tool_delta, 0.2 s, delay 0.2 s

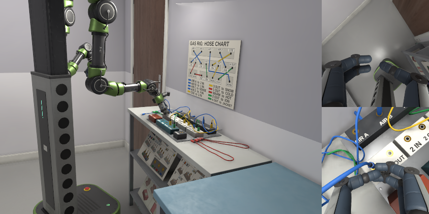R 61 444 1609, 52 85 -9, -17 1 -99, 0, tips 0 1 123, 12 7 130, -12 -2 126. L -531 274 1966, -15 94 29, 95 22 -23, 16, tips 0 17 130, 12 -16 131, -12 -16 131. Base. Camera 1334, 1 24 97, 100 -3 0

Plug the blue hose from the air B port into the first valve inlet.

R502493502500501499500t500491503i500497500m500508506 L501501501500500500499t500500500i500499500m500500500
